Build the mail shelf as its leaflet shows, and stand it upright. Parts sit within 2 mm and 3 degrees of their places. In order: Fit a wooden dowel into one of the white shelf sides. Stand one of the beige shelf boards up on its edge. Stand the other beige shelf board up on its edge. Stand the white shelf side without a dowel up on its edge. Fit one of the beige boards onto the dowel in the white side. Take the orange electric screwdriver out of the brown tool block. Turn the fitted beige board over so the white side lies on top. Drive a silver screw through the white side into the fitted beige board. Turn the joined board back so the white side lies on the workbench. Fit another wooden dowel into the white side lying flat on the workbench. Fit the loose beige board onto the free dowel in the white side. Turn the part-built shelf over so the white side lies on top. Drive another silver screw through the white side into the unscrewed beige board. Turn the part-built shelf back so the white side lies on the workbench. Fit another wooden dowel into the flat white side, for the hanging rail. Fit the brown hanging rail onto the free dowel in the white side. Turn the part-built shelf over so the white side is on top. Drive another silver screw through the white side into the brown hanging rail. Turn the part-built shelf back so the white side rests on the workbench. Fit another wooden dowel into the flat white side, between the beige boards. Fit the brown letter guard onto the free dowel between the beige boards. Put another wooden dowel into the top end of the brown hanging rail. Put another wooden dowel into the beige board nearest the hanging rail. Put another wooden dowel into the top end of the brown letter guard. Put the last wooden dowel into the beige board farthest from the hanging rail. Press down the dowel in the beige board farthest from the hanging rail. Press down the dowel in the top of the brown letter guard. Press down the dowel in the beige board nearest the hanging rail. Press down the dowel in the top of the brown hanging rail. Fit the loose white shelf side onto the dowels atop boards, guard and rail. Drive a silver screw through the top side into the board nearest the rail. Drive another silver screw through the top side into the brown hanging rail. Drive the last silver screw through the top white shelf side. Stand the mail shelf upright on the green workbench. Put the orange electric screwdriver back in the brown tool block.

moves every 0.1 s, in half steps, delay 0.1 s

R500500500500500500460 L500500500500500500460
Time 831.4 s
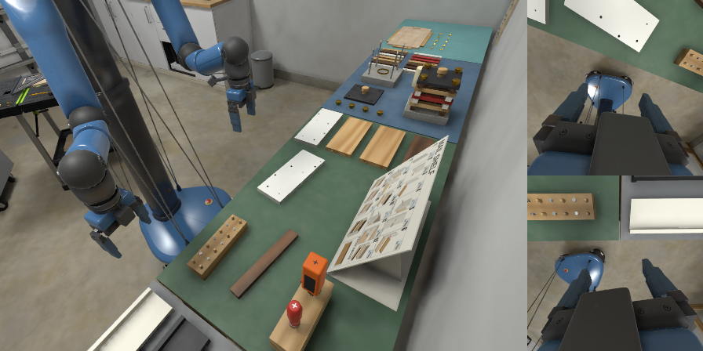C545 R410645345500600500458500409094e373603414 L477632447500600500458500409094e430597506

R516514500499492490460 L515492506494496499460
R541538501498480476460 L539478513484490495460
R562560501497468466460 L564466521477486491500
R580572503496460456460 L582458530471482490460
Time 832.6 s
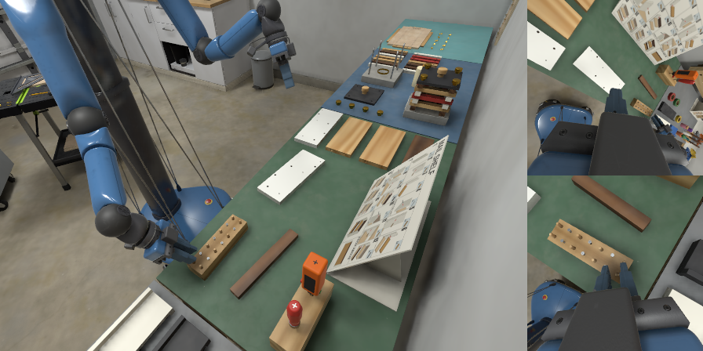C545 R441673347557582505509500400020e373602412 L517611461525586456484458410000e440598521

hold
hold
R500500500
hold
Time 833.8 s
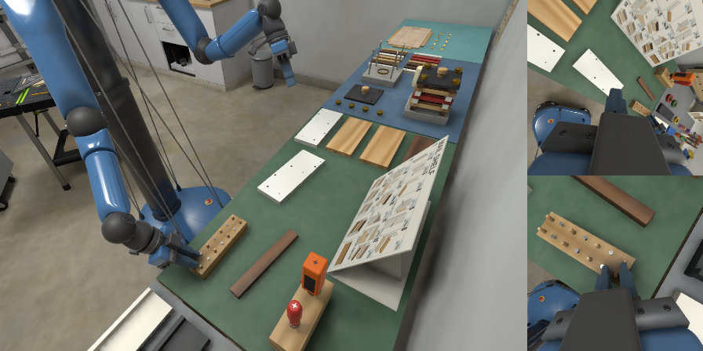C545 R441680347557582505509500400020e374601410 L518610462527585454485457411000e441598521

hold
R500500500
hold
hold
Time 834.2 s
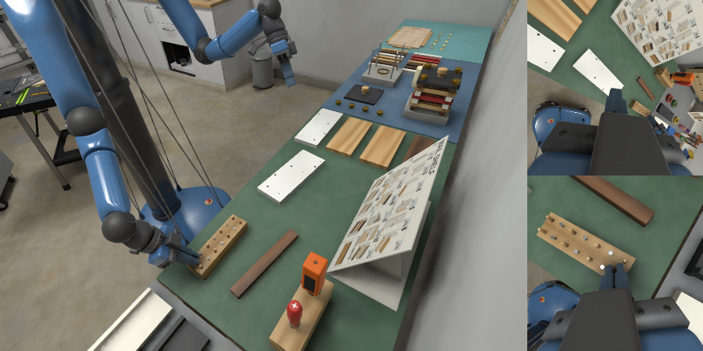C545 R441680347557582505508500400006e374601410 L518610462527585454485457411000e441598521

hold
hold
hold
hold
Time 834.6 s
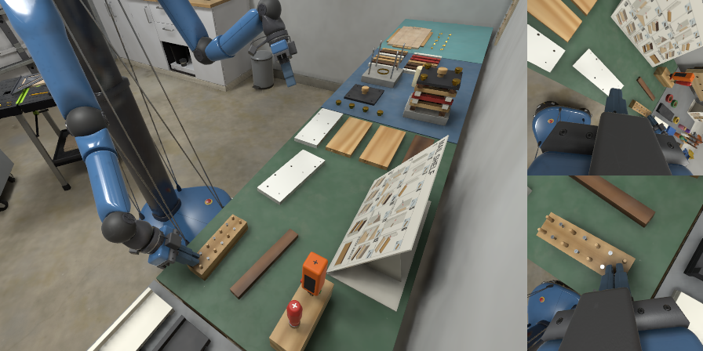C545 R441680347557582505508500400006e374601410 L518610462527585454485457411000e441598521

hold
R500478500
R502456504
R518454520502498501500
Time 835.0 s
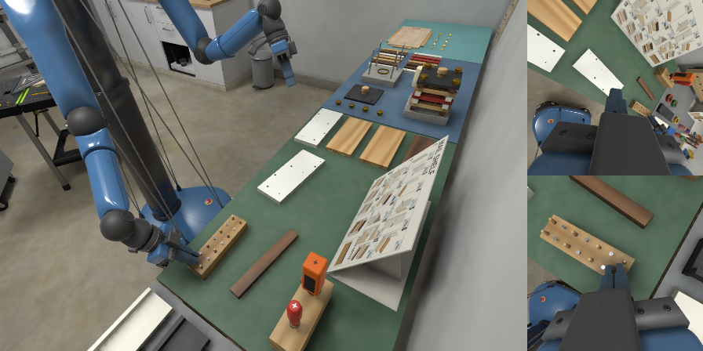C545 R441678347557582505508500400006e374602411 L518610462527585454485457411000e441598521

R538464543502496501500
R560478568501496498500
R575492586499496497500
R578496592499496497500
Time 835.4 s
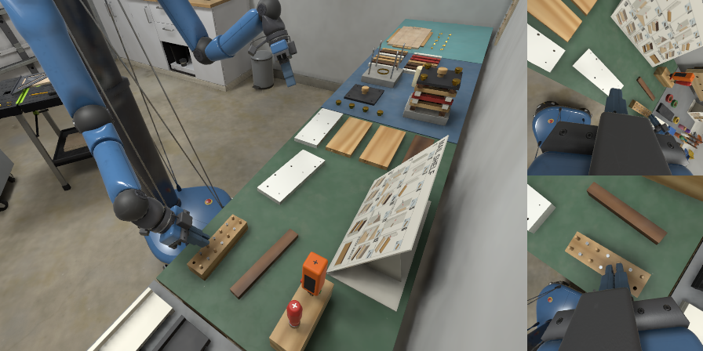C545 R452670359557582507511501401006e374604418 L518610462527585454485457411000e441598521

R576496593499496497500
R572498595501496498500
R570500599501494498500
R566506601
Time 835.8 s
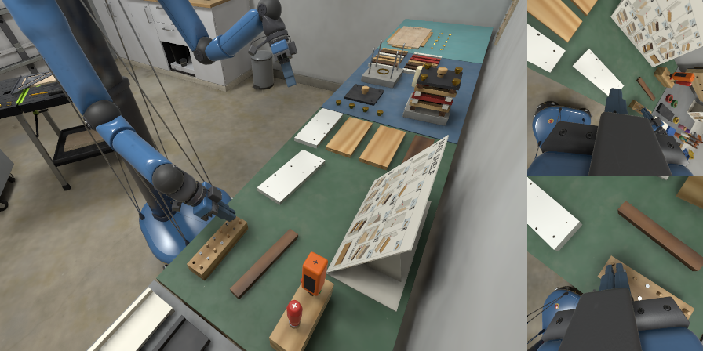C545 R469670380557581508514500401006e376606426 L518610462527585454485457411000e441598521

R563512602502496501500
R559518602502494501500
R559520602502496501500
R556522602501496503500
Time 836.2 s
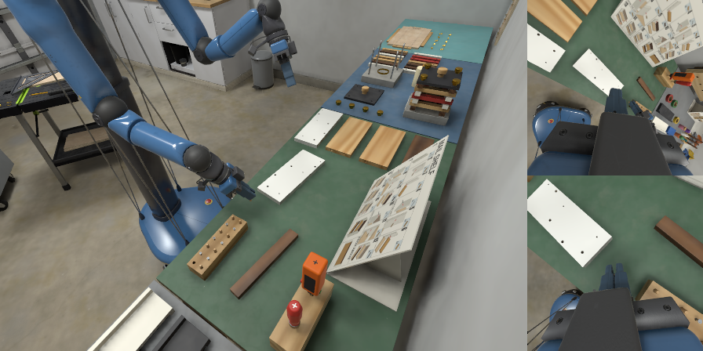C545 R483673403556582511517501402006e380606431 L518610462527585454485457411000e441598521

R555520597499496502500
R545514577
R533508554501498498500
R516504528
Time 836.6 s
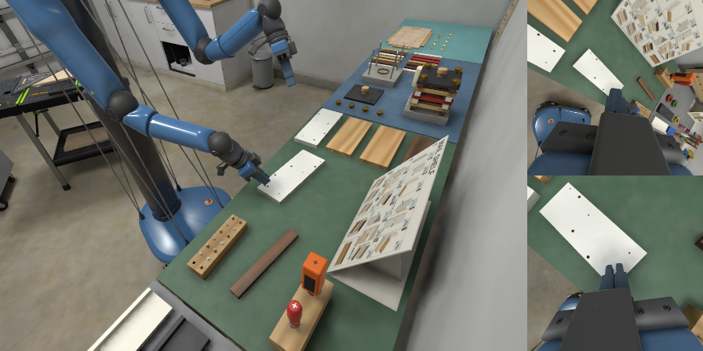C545 R493677420555583511519500402006e387604435 L518610462527585454485457411000e441598521

hold
hold
hold
hold
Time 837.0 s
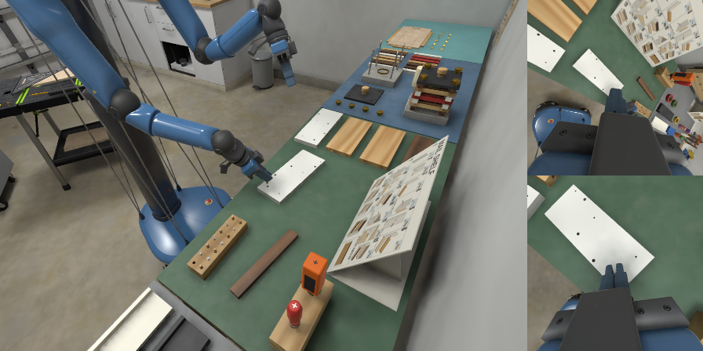C545 R495678424556582512520501402006e389603436 L518610462527585454485457411000e441598521

hold
R501510498498500499500
R501522498
R501522498498500499500
R500518500
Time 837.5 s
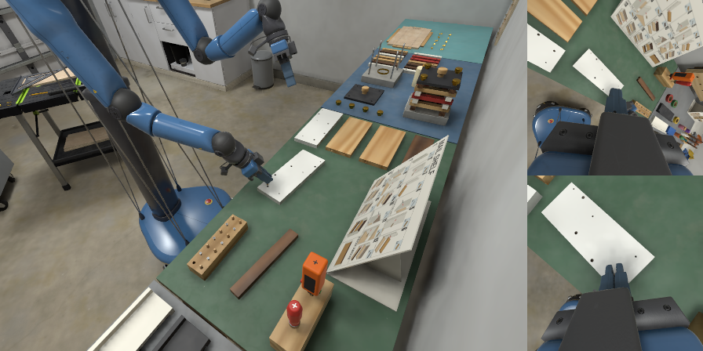C545 R495680424556582511520500402006e390603435 L518610462527585454485457411000e441598521

R500510500
hold
hold
R500510500
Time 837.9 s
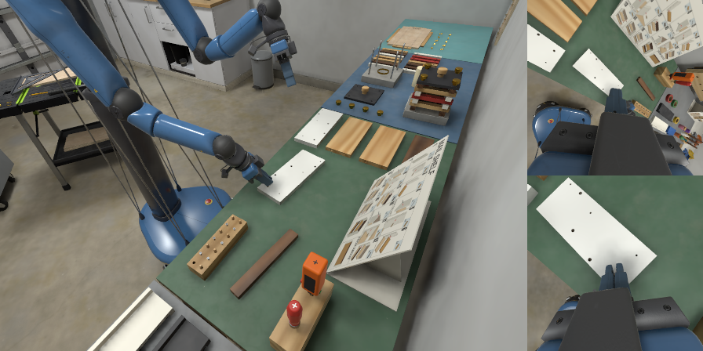C545 R495682424557582511520500402006e391602435 L518610462527585454485457411000e441598521

R500520500
R498524499
R498528499
hold
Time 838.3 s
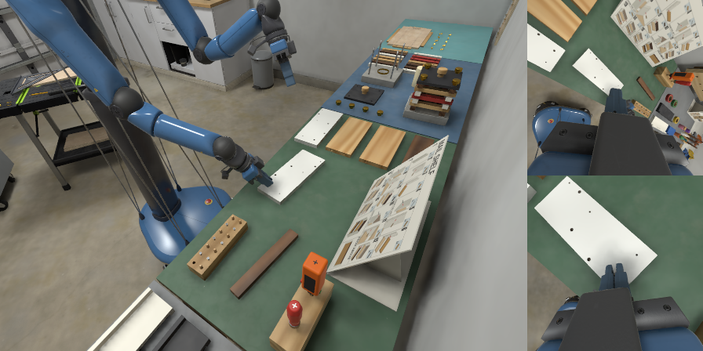C545 R495684424557581511520499402006e392602435 L518609462527585454485457411000e441598521

R497522501
hold
hold
hold
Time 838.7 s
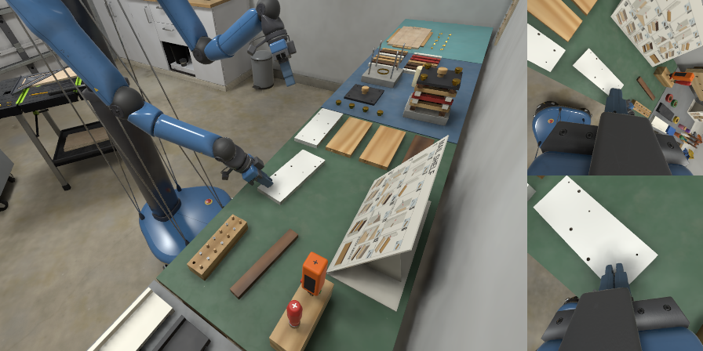C545 R495684424558581511520499402006e393602435 L518609462527585454485457411000e441598521

R500510500499500502500
R500502500500500500514
R500500500
hold
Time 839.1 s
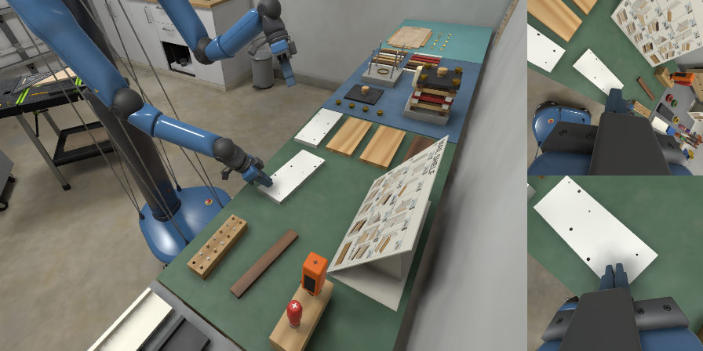C545 R495684424558581511520499402006e392602435 L518610462527585454485457411000e441598521

hold
hold
hold
hold
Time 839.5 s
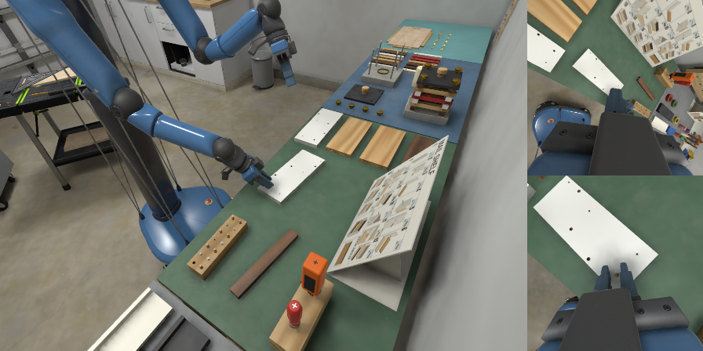C545 R495684424558581511520499402020e392602435 L518610462527585454485457411000e441598521

hold
R500472500
R500444500502504501500
R504428500514520504500
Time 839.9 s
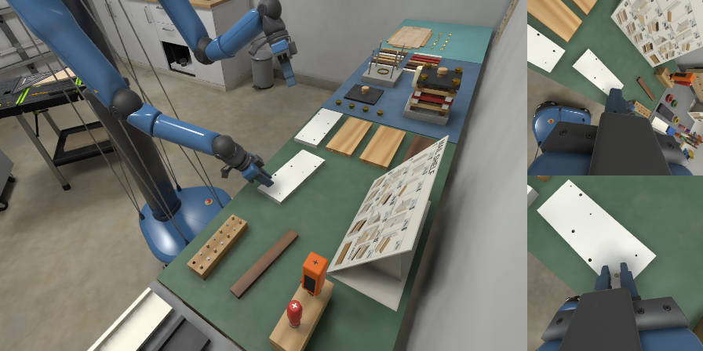C545 R496680423558581511519499402020e391603435 L519610462527585454485457411000e441598521

R511424502524536507500
R515420502530542508500
R515422502532546509500
R516422500532548509500
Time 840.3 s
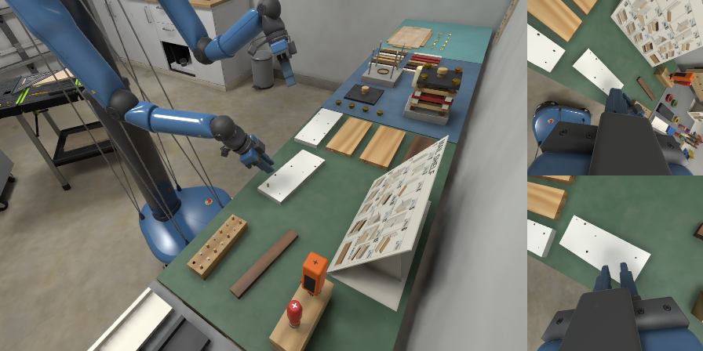C545 R498663424556582511492518402020e388604436 L518610462527585454485457411000e441598521

R516422500532548509500
R513422501529546510500
R511428502527544509500
R509442501522536506500
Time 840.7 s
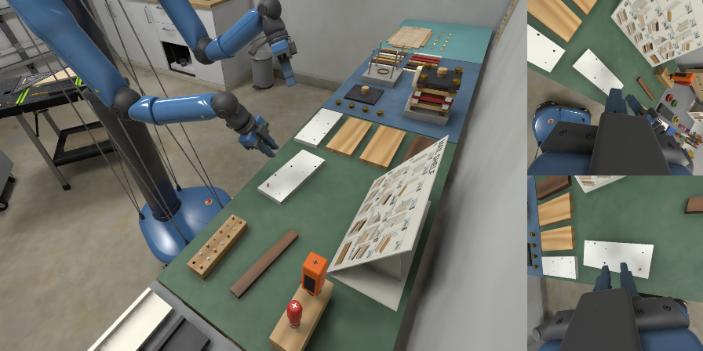C545 R501646424554584510457537418020e391602436 L518610462527585454485457411000e441598521

R506460501516526505500
R502480501
R500494500502504501500
R500500500
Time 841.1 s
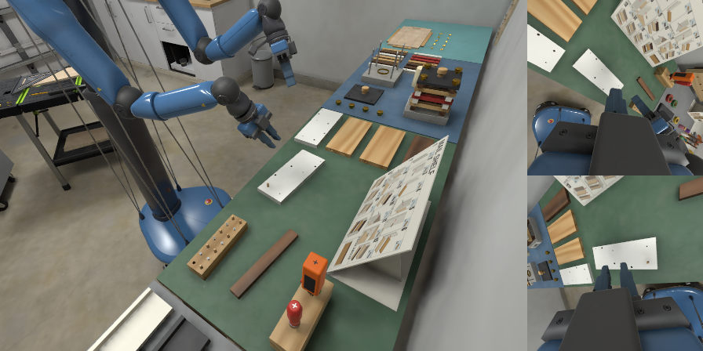C545 R502638424553584509443543430020e394601436 L518610462527585454485457411000e441598521

hold
hold
B502503499
B505509498
B509515496
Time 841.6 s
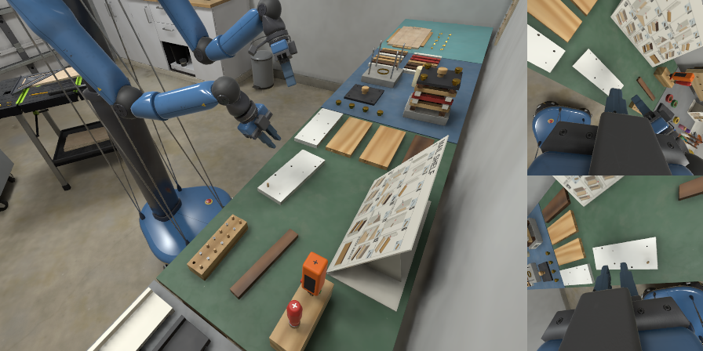C545 R502638424553584509443543430020e394601436 L519609462527585454485457411000e441598521

L504502505499500502500 B513521495
B517526494
L507502504 B520532493
B523536491
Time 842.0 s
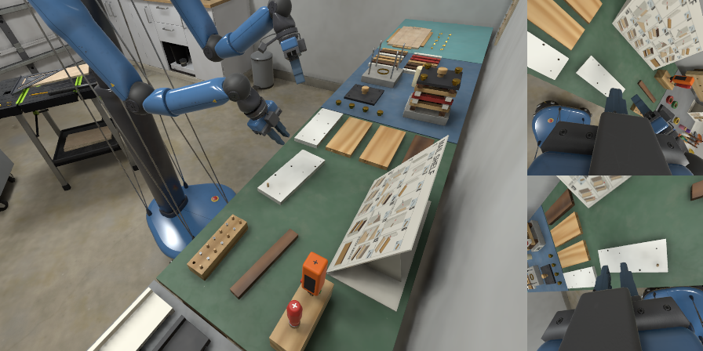C545 R511638428553584508441543431020e402601441 L528610466526585454483457411000e450598526

B525540490
B528543489
B530547489
B531549488
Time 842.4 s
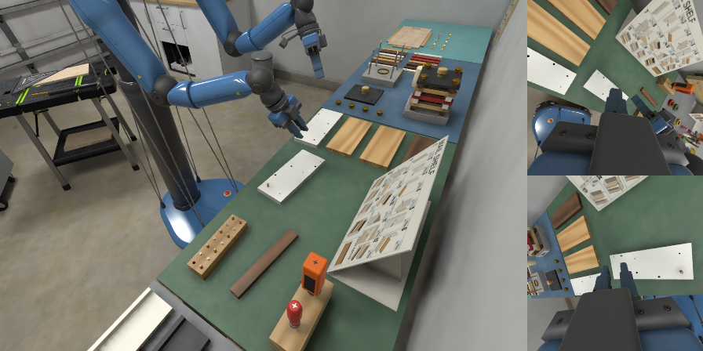C545 R527638435553584506439543433020e418601451 L545609472524585453481457412000e468598535

B532551487
B534553487
B534554487
B534553487
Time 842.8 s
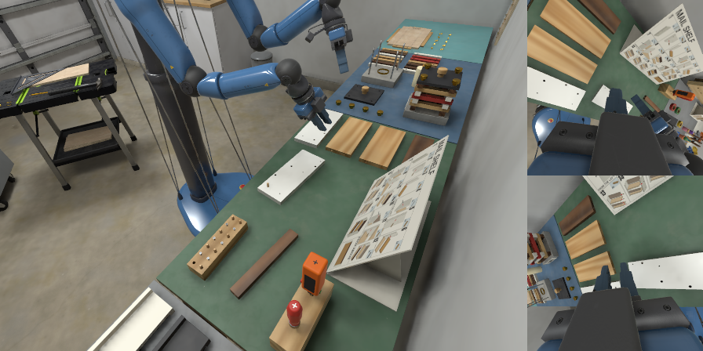C545 R548638444553584504437543436020e439601464 L568610480522585452477457413000e493598545

B533552487
B532550488
B531549488
B529546489
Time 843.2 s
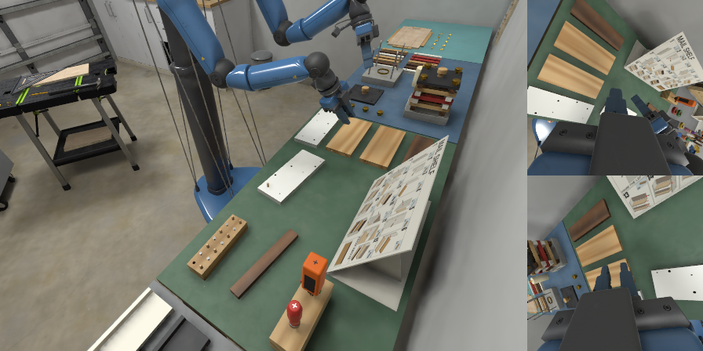C545 R569639451553585502434543438020e461601475 L590610487520585451474456414000e518598555

B527543490
B524539491
B522534491
B519529492
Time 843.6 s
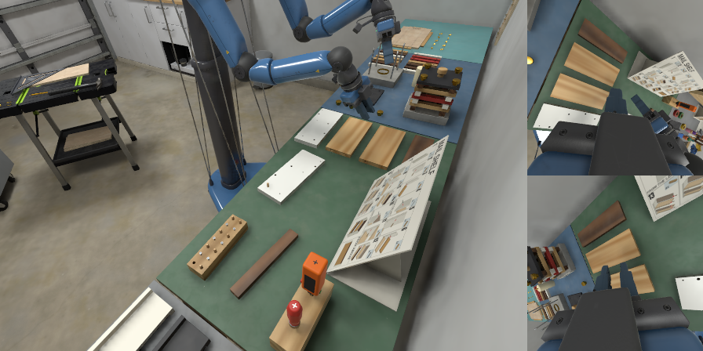C545 R586639457553585500432543440020e479601485 L608610492518585450471456415000e539598562

L495498497 B515524494
B511519496
B508513497
B505507498
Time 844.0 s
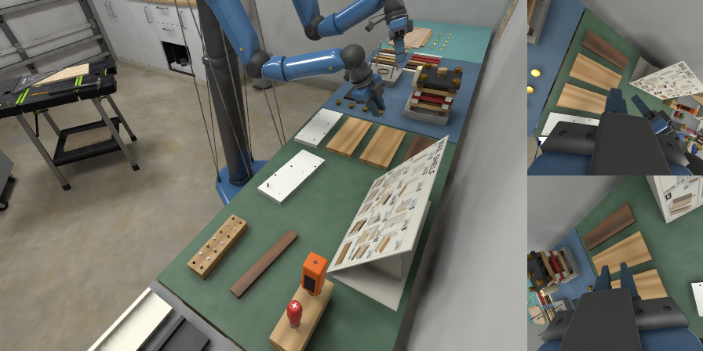C545 R595639459553585499431543441020e490601490 L618610494518585450470456415000e551598566

hold
hold
hold
R498506499e500508500 L498506499e500508500
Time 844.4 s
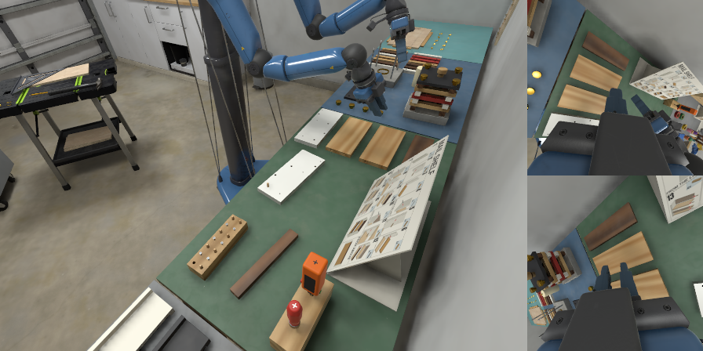C545 R596638459553585499431543442020e492601490 L619610493518585450469457415000e553598566

R502522501e500522500 L502522501e500522500
R503538502e500536500 L503538502e499536502
R502548501e499542502 L502550501e496542502
R500550500e499542502 L500550500e496544502
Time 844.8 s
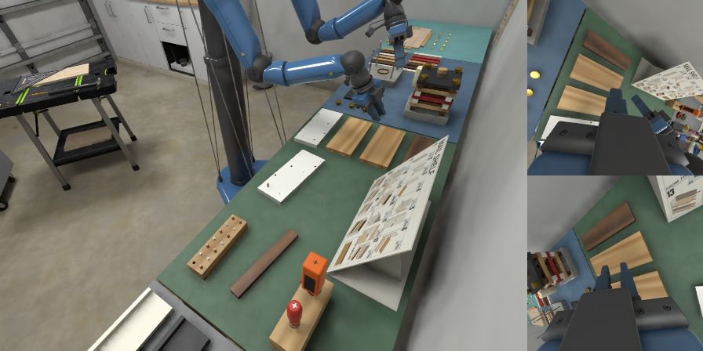C545 R596645459553585499431543442020e491606490 L619616494518585450469456415000e553603566

R498544499e500540500 L498542499e499542502
R497538501e500540500 L497536501e500540500
R497536501e500540500 L497536501e500540500
R500538500e500540500 L500538500e500540500
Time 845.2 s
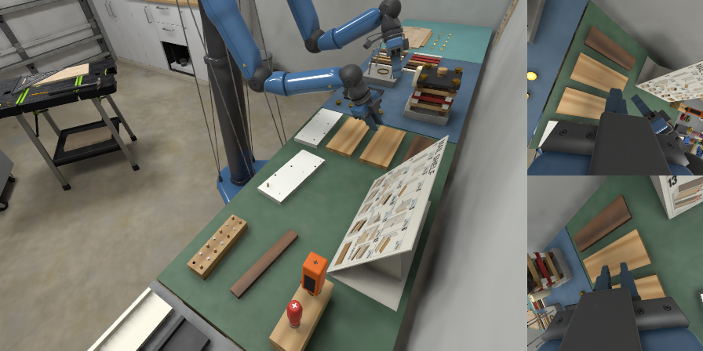C545 R596654459553585499431543442020e491615490 L619625493518585450469457415000e552612567

R502532501e503540499 L502532501e504538498
R502518501e503530499 L502518501e505528496
R500504500 L500504500
hold
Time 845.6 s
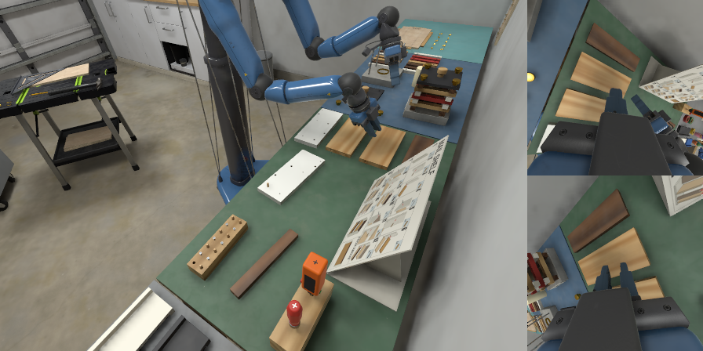C545 R596661459553585499431543442020e492623490 L619632494518585450469457415000e553620566

hold
hold
R498506499500500500540 L500504500500500500540
R494532490502500501540 L504526505500500500540
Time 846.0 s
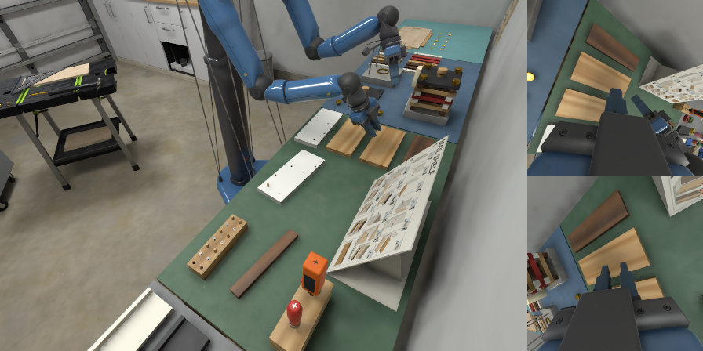C545 R596660459554584499431543442020e492623490 L619632494518585450469457415000e553620566

R491558481502500501540 L508552510500500500540
R489562480502498501540 L514574513500500500540
R490552482502498501540 L516588516500500500540
R494530490500500500537 L515594518500500500540
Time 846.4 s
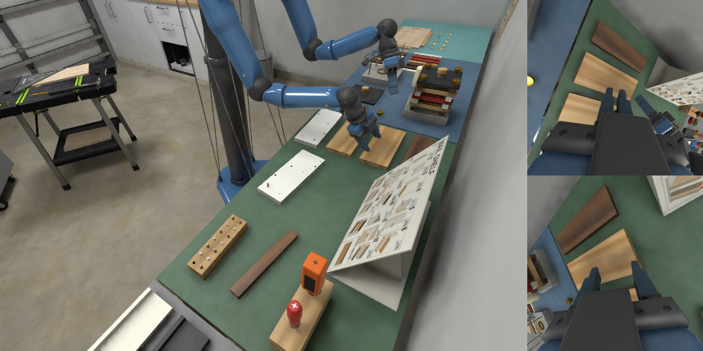C545 R594672456553585501431543442062e491623489 L621645496517585450469457415018e551622569

L515596518500500500540
L514592520500500500540
L512586519500498500540
L510568515
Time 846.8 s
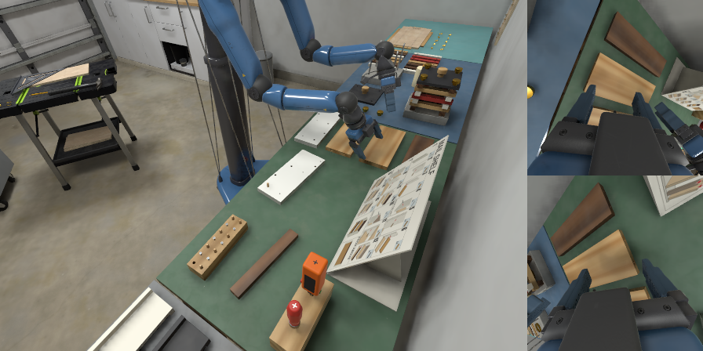C545 R594674455553585501431543442094e490623489 L624666500517585450470456415075e548624573

L508544510
R498500499 L504520505499500497500
hold
L498500499
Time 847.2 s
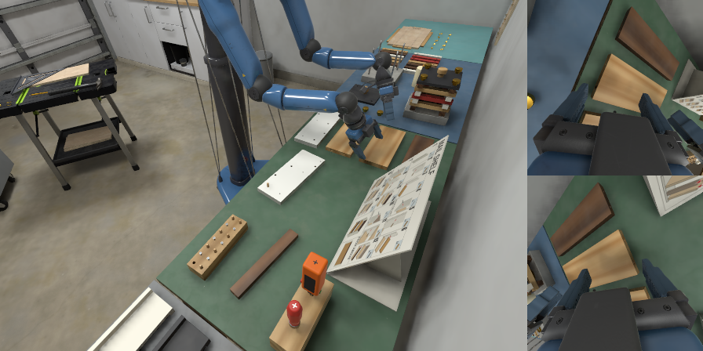C545 R593675455553585501431543442094e490623489 L626674501518585450470456415094e548624574

hold
R501502503 L498502499
R504520505 L498518496
R507538508 L495538493
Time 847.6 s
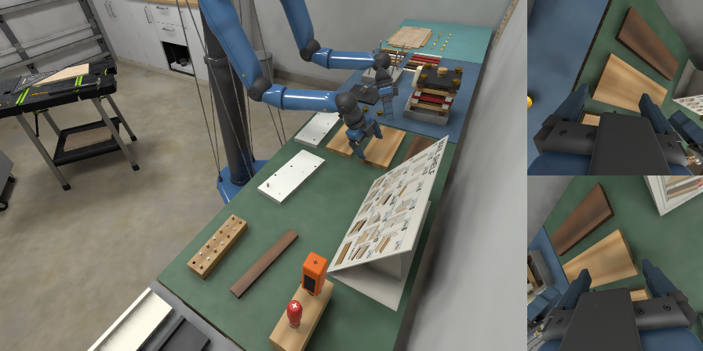C545 R593675455553585501431543442094e490623489 L626675501518585450470457415094e548624574

R509540512 L494540487
R511532513 L492532486
R512518516 L488518484
R512506519 L487506483
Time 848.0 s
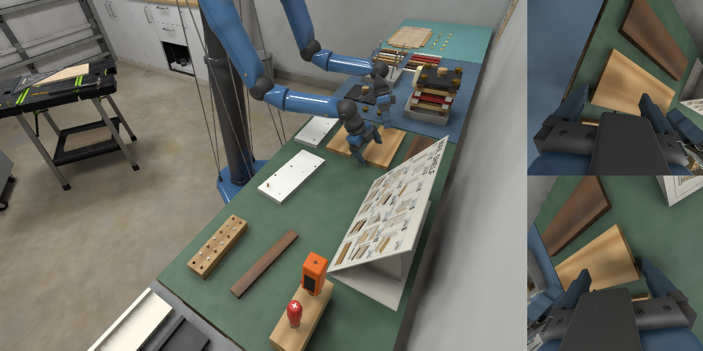C545 R596683458553585501431543442094e492623489 L624683498518585450470457415094e548624573

R506500513 L491500488
R504494509 L492494493
R504478509 L492478493
R502460508 L492460493
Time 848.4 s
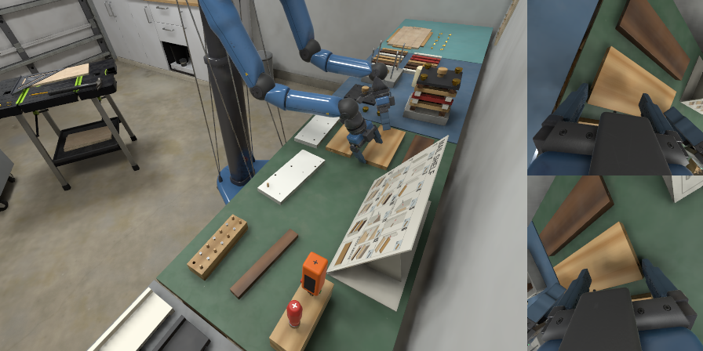C545 R596683459552586499431542441094e493622490 L623683497519585451469458415094e547624572

R497450512 L490450497
R494448515 L486448501
R493448517 L482448503
R492450518 L480450502
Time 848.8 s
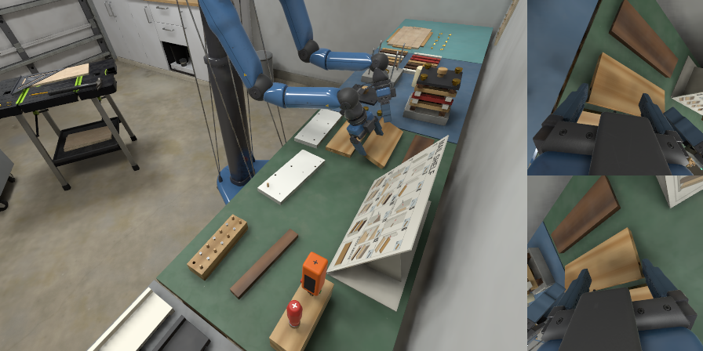C545 R595674459552586499431541441094e491624491 L622674498519585451469458415094e546625573

R493456517 L483456502
R496462514 L488462497
R505468507 L495470493
R512474503 L500476488
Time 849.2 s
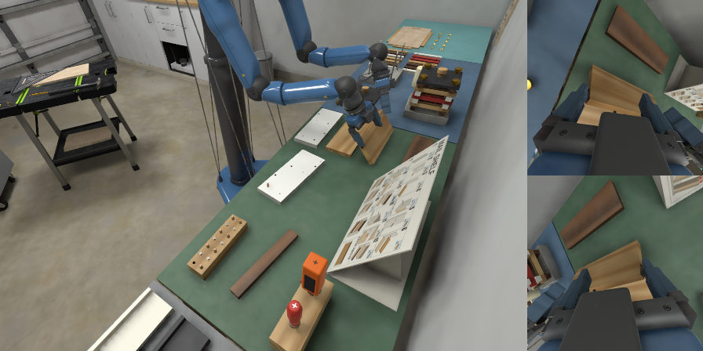C545 R593664461552586499431541441094e489624492 L620664500519585451469458415094e544626574

R516478500 L504480486
R516482500 L506484485
R510494503 L502494489
R506502506 L495502493
